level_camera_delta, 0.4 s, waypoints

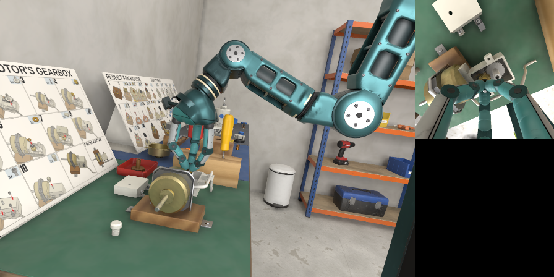R -17 178 572, 0 100 0, 93 0 37, 1, tips 0 -8 152, 8 4 152, -8 5 152. Camera 1077, 3 20 98, 99 -13 0

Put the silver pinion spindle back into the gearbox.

R500501500500500500503t500498500i501501500m498501500
